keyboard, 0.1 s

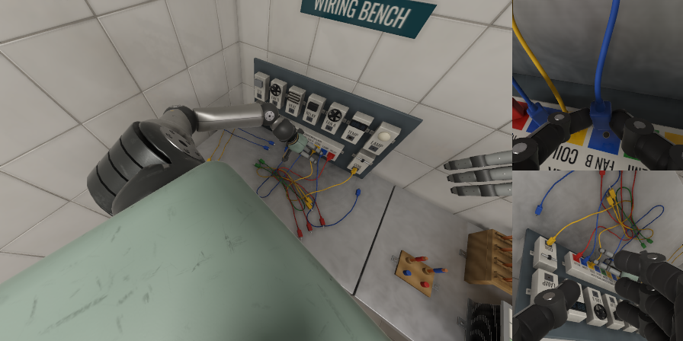R 391 273 161, -25 89 37, -96 -18 -20, 27, tips 0 -23 145, 23 21 146, 0 21 146, -23 21 146. L 222 623 513, 54 80 25, -66 22 72, 10, tips 0 18 145, 23 -77 145, 0 -10 146, -23 -78 145. Base. Camera 1571, 0 84 54, 100 0 0

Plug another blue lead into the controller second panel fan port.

R> x1 L> f1 x10
